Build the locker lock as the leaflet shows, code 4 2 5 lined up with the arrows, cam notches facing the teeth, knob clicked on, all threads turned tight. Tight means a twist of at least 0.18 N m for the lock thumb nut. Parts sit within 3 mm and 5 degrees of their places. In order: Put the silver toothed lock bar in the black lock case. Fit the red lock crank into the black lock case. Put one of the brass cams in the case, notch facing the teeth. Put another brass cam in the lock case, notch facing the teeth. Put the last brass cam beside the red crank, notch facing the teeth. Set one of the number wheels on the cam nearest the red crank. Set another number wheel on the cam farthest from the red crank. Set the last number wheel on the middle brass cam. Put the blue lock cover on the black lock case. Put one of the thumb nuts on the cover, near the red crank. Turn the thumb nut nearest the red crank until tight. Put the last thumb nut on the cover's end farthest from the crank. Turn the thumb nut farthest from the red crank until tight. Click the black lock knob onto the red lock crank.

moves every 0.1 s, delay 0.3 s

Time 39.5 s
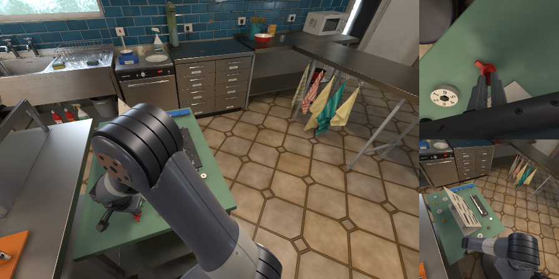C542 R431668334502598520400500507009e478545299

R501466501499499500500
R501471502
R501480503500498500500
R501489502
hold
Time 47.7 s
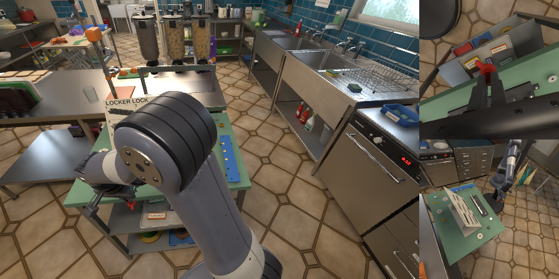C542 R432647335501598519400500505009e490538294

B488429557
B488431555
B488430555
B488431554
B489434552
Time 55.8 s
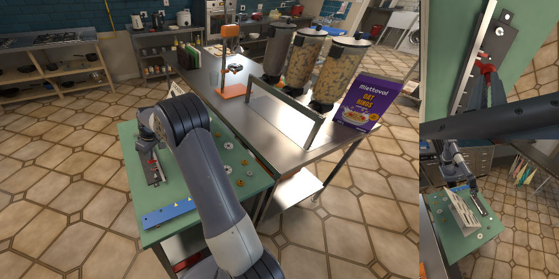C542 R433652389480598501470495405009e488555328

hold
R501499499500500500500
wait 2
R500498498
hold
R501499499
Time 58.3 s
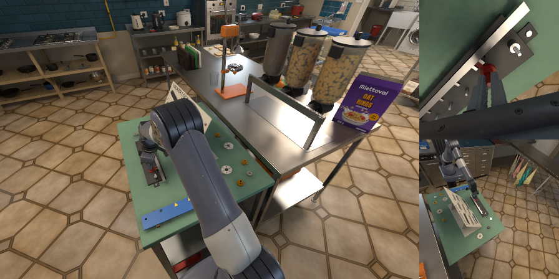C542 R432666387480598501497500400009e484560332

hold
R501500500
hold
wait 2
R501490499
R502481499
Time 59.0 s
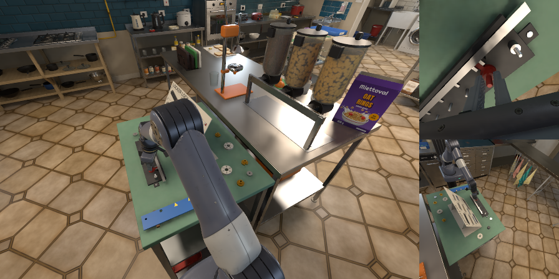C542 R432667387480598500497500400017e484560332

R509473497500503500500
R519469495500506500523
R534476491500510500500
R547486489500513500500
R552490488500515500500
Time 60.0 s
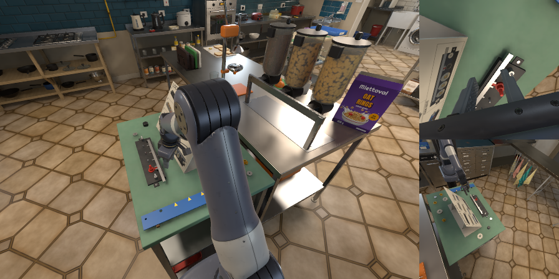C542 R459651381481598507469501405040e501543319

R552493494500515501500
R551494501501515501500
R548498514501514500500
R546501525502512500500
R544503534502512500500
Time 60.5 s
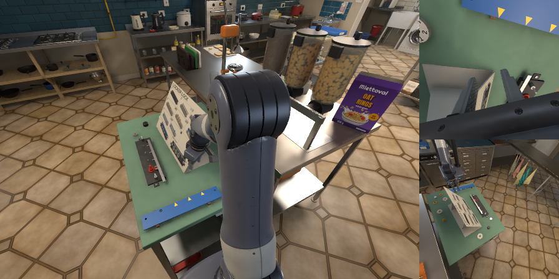C542 R485647376482598512445500416040e515535308

R540504536502511500500
R538505537502511501500
R536505539503511501500
R526505543503512501500
R517505549504513501500
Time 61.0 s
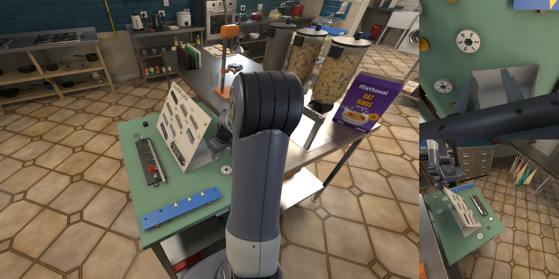C542 R512648392485597519425502434040e522537314

R505506552504512502500
R495505553504512502500
R490505552504512502500
R489505552504512502500
R490505549504511502500
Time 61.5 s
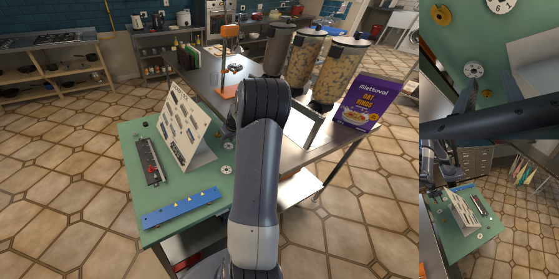C542 R521651417487595528412502452040e527547329

R491505544504510502500
R493503533504507502500
R495501521503504502500
R497499509502502501500
R499499501
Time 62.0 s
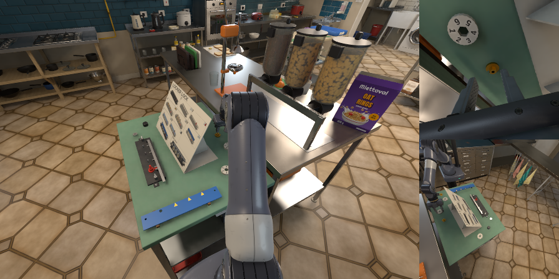C542 R516654443490593536404501472040e524562345

hold
R500499499500500500500
hold
R500500500
R499506503
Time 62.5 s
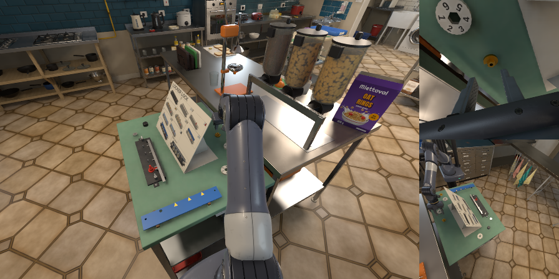C542 R515654447490592538403500474040e523566348

R497512507
R494519512
R493523514500499500500
R495523510
R497518505
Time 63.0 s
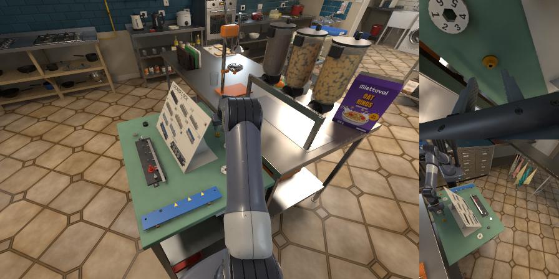C542 R514658450490592538403500474040e523568350

R499515501
R500512500
R500506499
hold
R500499499
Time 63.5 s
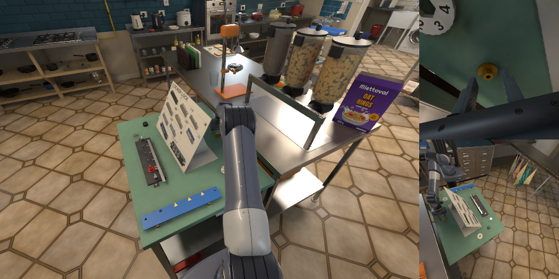C542 R512669454490592537404500473040e522578356

hold
hold
hold
R500499499500500500460
hold
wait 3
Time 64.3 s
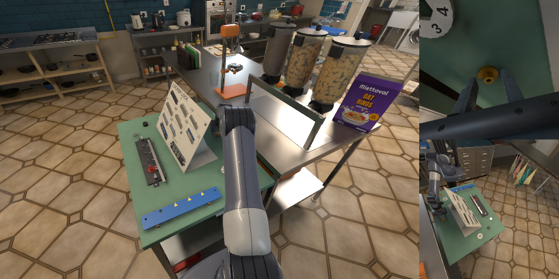C542 R512670454490592538404500473039e522579357

hold
R501494499
R501486499
R500473499
R500460499
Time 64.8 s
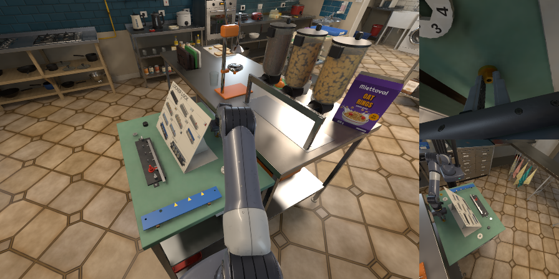C542 R512670454490592537404500473016e522579357

R498450498
R496447496500501501500
R494446494500502501500
R494446493499503500500
R494446493499503500500
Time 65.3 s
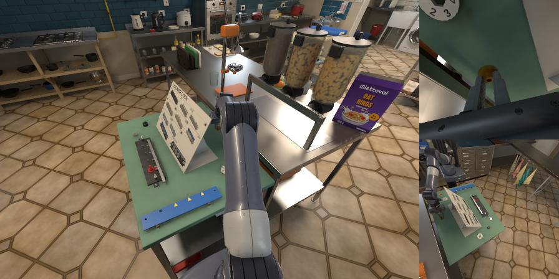C542 R512657454490592538404500473015e522572352

R493447493500503501500
R493445493500503501500
R493445492500503501500
R493447492500503501500
R492448492500503500500
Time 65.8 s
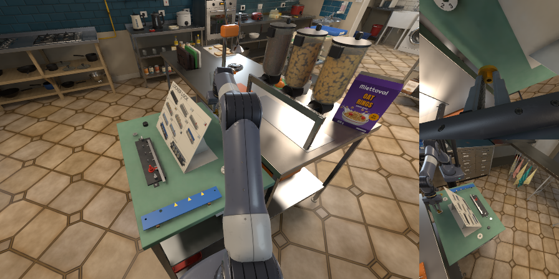C542 R509625451491592537402499479015e520562345

R483454489500504500500
R470467484499505501500
R460485481499507501500
R454500480500508501500
R452509479500507502500
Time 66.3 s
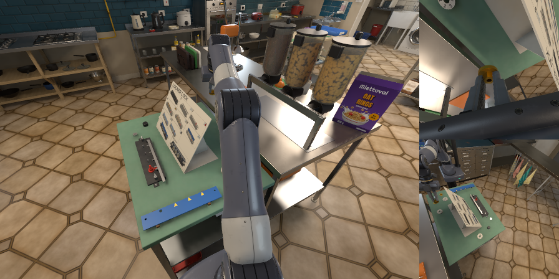C542 R503597446492592538401498485015e517558341

R452511478500507502500
R453511479500507501500
R452512479500507501500
R455515480500507501500
R456520480500505501500
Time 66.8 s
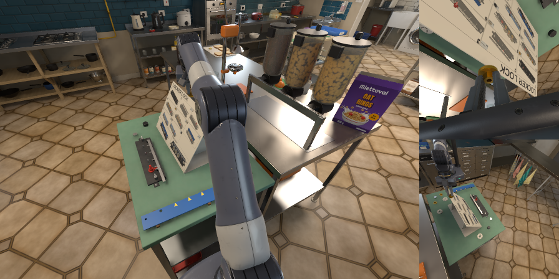C542 R479597436495592538400495499015e507552333

R459527483500503500500
R464535486
R468540488500499499500
R470540489500498499500
R470541489500498499500
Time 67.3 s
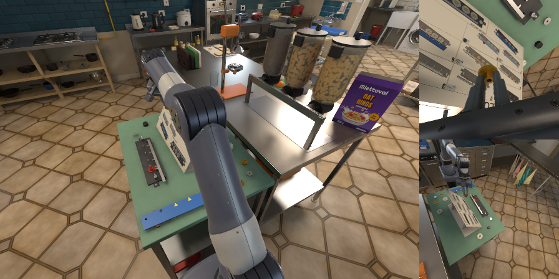C542 R454607425499592539401495510015e495552329

R470541489500498499500
R471541489500498499500
R471541489500498499500
R472540490
R473538490500499499500
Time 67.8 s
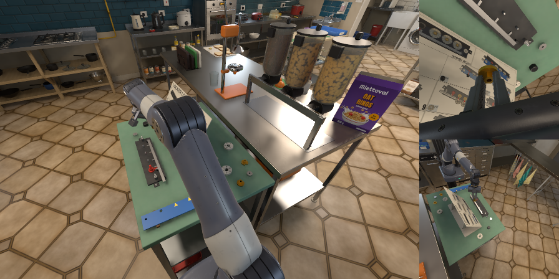C542 R436630419500592538400498507015e485559331

R478530492500498499500
R485520494
R493510497
hold
hold
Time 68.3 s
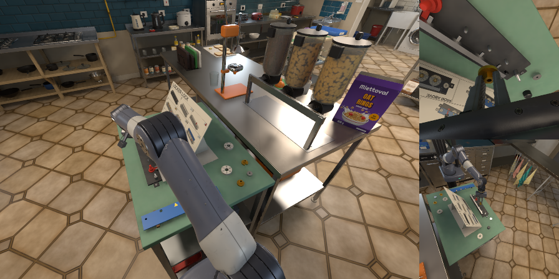C542 R421652414502592538400500504015e474571333

hold
hold
R502506499501501500500
R502513500
R502518500501500499500
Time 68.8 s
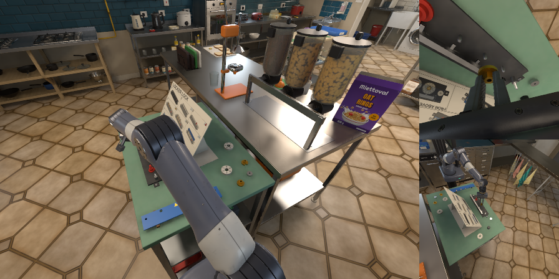C542 R418655414501592538400500504015e472573333

R502519500
R502514499
R501509499
R501508499
R501508499500501500500
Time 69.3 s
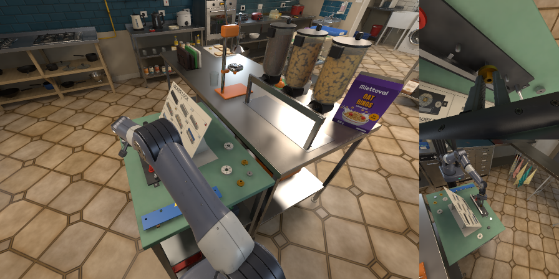C542 R419663414503592540400501505015e471576334

R501507500
R501506500
hold
R502500499
hold
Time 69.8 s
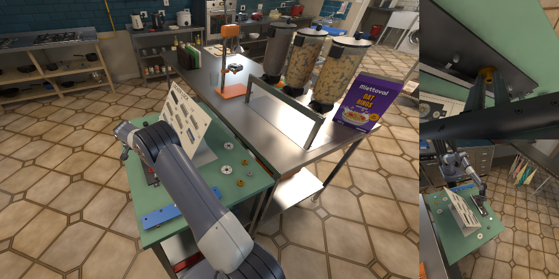C542 R419668414503592539400501505015e470578335

hold
R501500499500500500510
R501500499500500500508
hold
R501499500
hold
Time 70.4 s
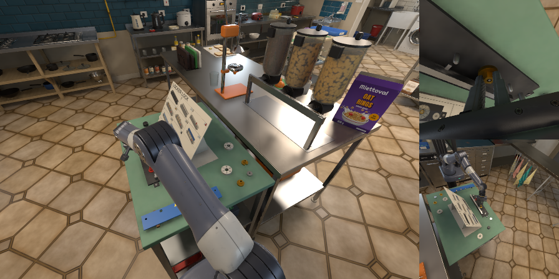C542 R419668414503592540400501505016e470578335

hold
R501490500
R502480499
R506468496
R512463492499502500517
R526471483499505501500
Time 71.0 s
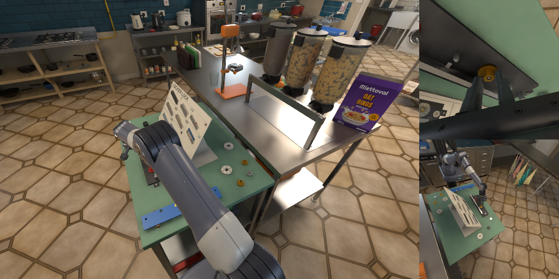C542 R419666414503592540400501505023e470578335

R540485473499507501500
R546491469499508500500
R546493469499509500500
R546494469499509500500
R546494469499508500500
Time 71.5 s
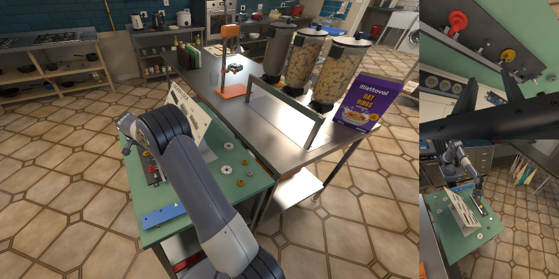C542 R432653405505592538401500513040e478562328

R548493470499509500500
R549494473499509500500
R550495477499510500500
R551496480499510500500
R552497482500510500500
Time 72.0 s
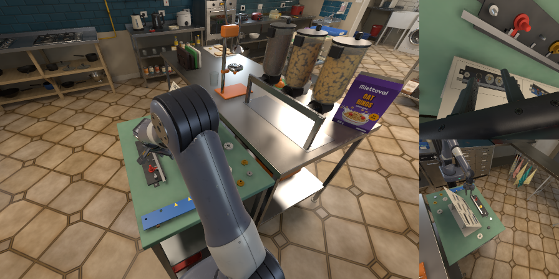C542 R457650389510593536404499529040e492546317

R553497484500510500500
R554497485500510500500
R553498487500510499500
R553500495500511499500
R553502505500511499500
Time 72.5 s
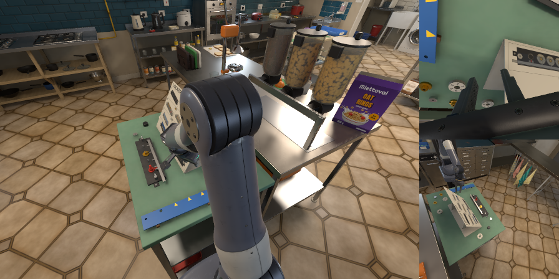C542 R486648379516593533412499547040e505537307

R551504515500509499500
R550506522500509499500
R548507527500509499500
R547507527501509498500
R545506526501508498500
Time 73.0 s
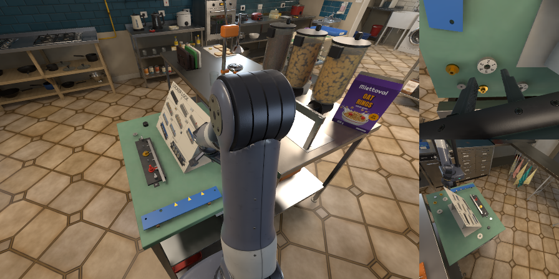C542 R514650381523593529422499562040e515535306

R540505524501507499500
R529504518501505499500
R519503511501504499500
R509501505
hold
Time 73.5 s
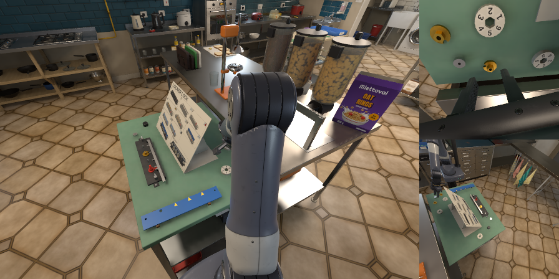C542 R537653394528592526432500574040e522540318

hold
hold
hold
hold
R499500500
hold
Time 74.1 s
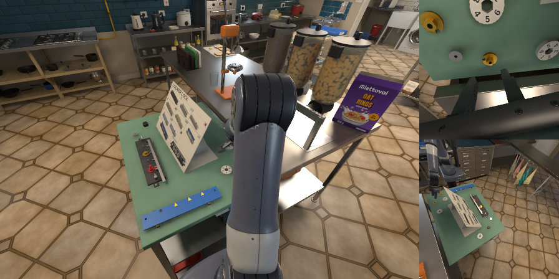C542 R541654396530592526434500575040e524541321

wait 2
R503506502
R506514505500499500500
R509522509
R510525510500499500500
R508523507
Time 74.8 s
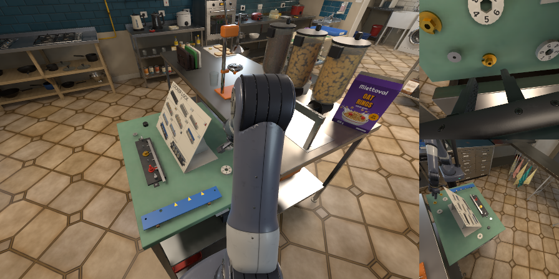C542 R541656397530592526434500575040e524542322

R505519504
R502516501
R500513499
R500507499
hold
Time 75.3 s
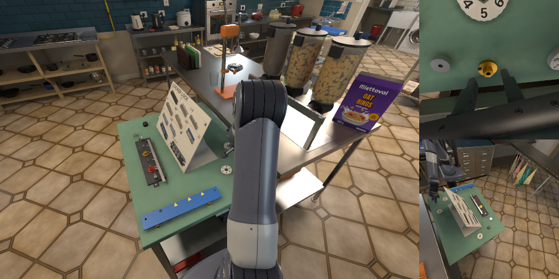C542 R545668401529592526433500574040e526549332

hold
R500499499
R500499499500500501460
hold
hold
hold
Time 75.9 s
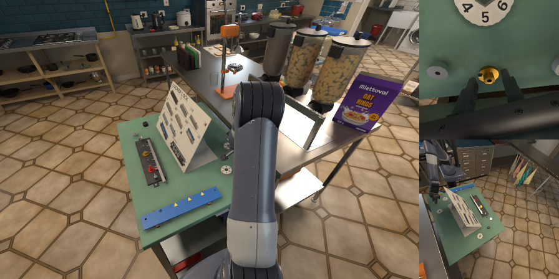C542 R545671401529592526433500574040e526551334

hold
hold
R500498499
R500490499
R500480499
R499466499500499500500
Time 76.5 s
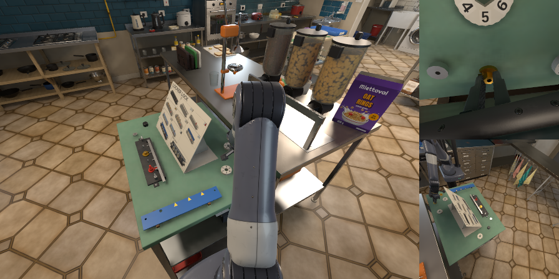C542 R545671401529592526433500574016e527550334

R495458497499498500500
R480463488498493500500
R465473479496487501500
R457482473495485502500
R454486472496484502500
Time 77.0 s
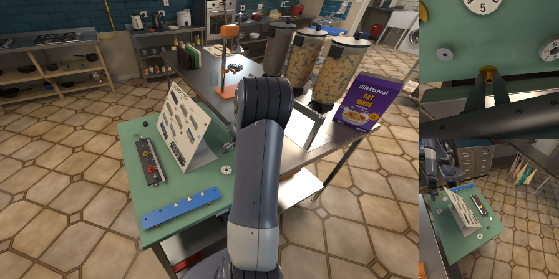C542 R544657401528592526432500573015e526544326

R452487471496482502500
R453488471496482502500
R452488471496482503500
R452488473497482503500
R452491479497482503500
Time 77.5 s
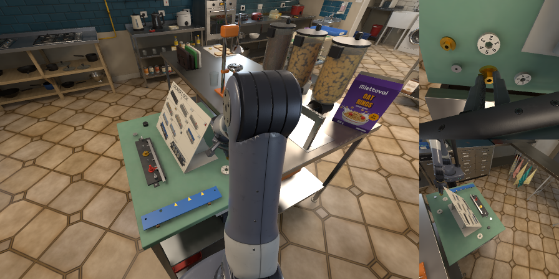C542 R524647389520594526416503554015e520536309

R451494487497482503500
R450499502498481503500
R450504515499481503500
R451507525500481503500
R453508528500481503500
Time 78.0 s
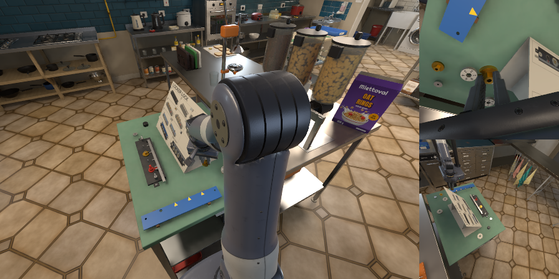C542 R495641375506597525402501519015e515532299

R453508529501482503500
R451508530502481503500
R451508531502481503500
R453508531502481503500
R455509531503481503500
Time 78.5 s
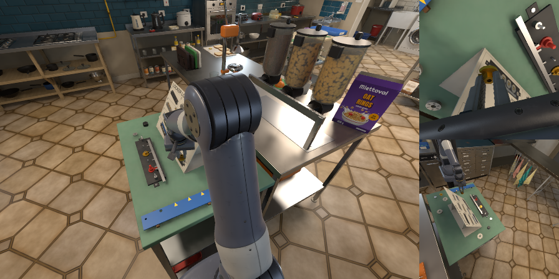C542 R469644386493597523401497483015e505539312

R457508531504482502500
R457508532504482502500
R458508532504482502500
R459508533505481502500
R459508532506482502500
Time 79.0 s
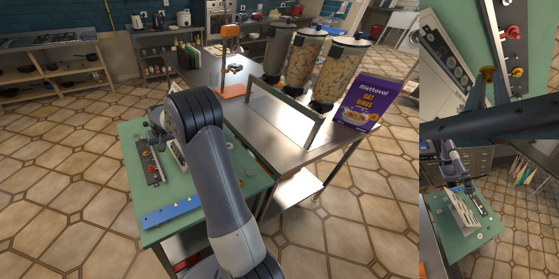C542 R445648401481596522412494453015e493552327

R461507530506483502500
R465506527505485501500
R475505521504488501500
R484503513503492501500
R493500506
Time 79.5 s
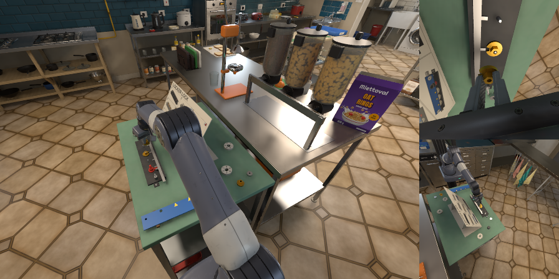C542 R420653420470593522436498423015e482572340

hold
hold
hold
hold
hold
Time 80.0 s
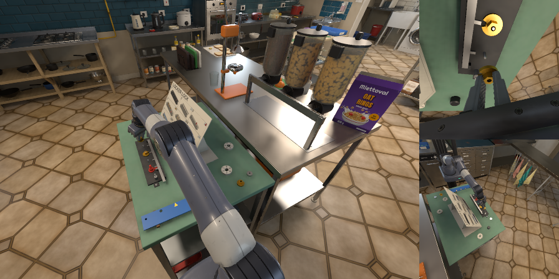C542 R411655426467592521446500416015e478585345

R502498500
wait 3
R502506499
R502514499
R502519500
R502519500
R501515499
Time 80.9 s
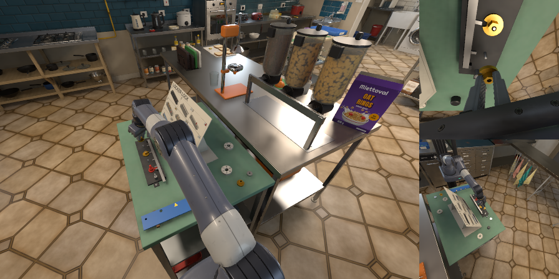C542 R412656426467592521446500416015e478585345

R501510499
R501507499500499500500
R501508499
R501507500
R501506499
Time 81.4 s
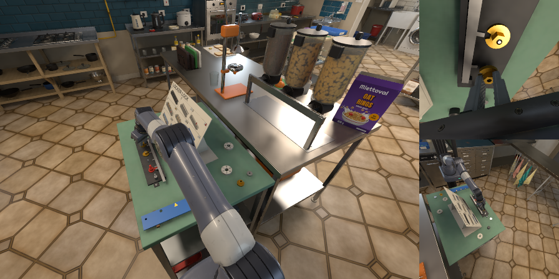C542 R412664426467592521446500416015e477588347

R501503499
hold
hold
R501501499500500500510
R501501499500500500508
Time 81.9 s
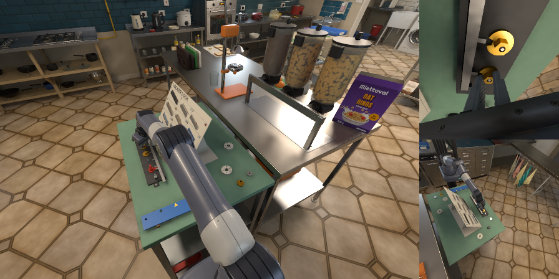C542 R412668426467592521447500415015e477590347

hold
R501499500
hold
hold
hold
